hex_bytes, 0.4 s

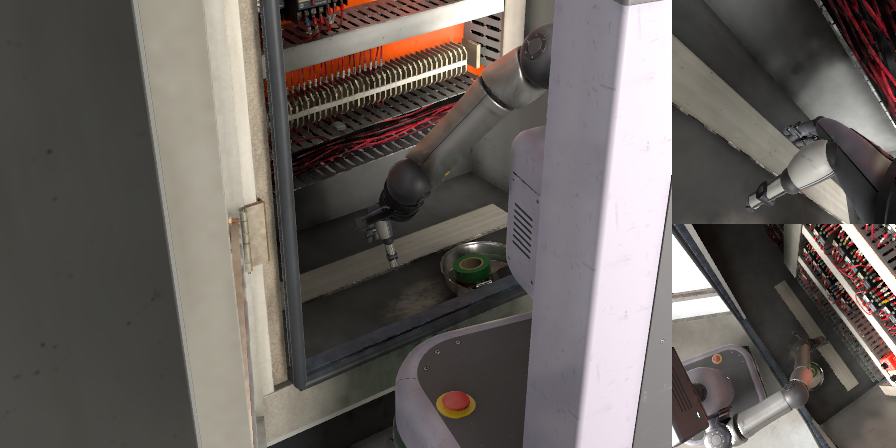R 43 904 1439, 3 100 1, -35 0 94, 81, tips 13 -11 103, 18 89 104, 4 90 105, -11 90 102. Camera 1066, -2 51 86, 100 4 0

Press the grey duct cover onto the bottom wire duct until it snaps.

97490A83B7FA7E8656000800800800800800800800800800800800800
